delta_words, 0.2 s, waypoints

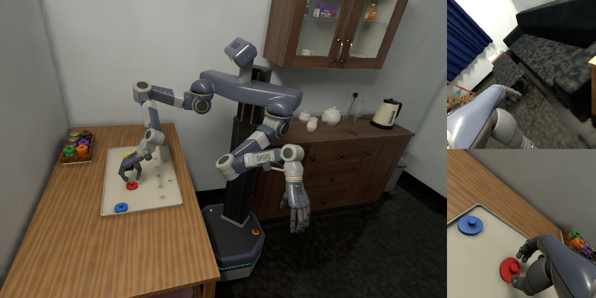R -365 763 967, 0 100 1, -97 0 -23, 31, tips 15 24 125, 23 70 125, 6 70 125, -10 40 66, -21 39 60. L 298 671 685, 0 100 0, -18 0 98, 96, tips 15 12 123, 21 -106 124, 4 -106 125, -13 -107 122, -28 -104 102. Base. Camera 817, 4 50 86, 100 -9 0

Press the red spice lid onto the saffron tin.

R down 10 tipaway 0 close 11t500506500i500495500m500495500r500500500l500500500 L right 0
